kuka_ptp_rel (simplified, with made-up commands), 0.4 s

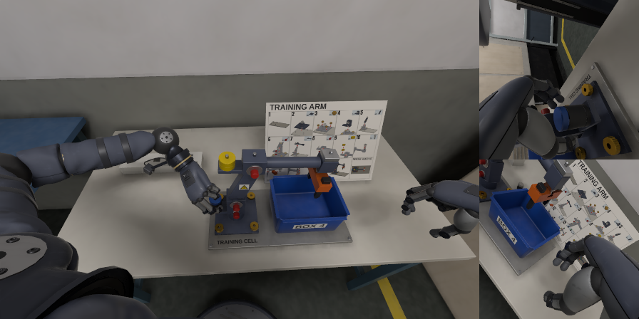R joints 83 85 -83 126 93 -53 -5, 431 -280 243, 0 0 -100, 71 71 0, 41, tips 15 18 124, 23 75 125, 6 75 126, -10 40 66, -21 39 60. L joints 48 67 -68 108 121 -68 -136, 395 200 117, 32 -50 -81, 85 53 0, 53, tips 15 -13 124, 24 -82 125, 6 -80 125, -10 -42 59, -22 -41 53. Torso joints 700. Base. Head 19 48. Camera 124 26 649, 63 22 -75, 33 -94 0

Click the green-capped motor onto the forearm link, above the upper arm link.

R: PTP_REL {A1 0.03, A2 0.05, A3 0.02, A4 0.11, A5 -0.04, A6 -0.02, A7 0.08}
R: GRIP(41.1)
L: PTP_REL {A1 0.17, A2 2.10, A3 0.87, A4 1.46, A5 1.16, A6 -0.81, A7 -0.05}
L: GRIP(51.7)
L: SET_thumb({thumb_x -0.1, thumb_y -1.0, thumb_z 0.2})
L: SET_index({index_x 0.0, index_y 1.0, index_z 0.4})
L: SET_middle({middle_x 1.0, middle_y 1.1, middle_z 0.3})
L: SET_ring({ring_x 0.1, ring_y -0.5, ring_z 1.9})
L: SET_little({little_x 1.0, little_y 2.0, little_z 4.3})
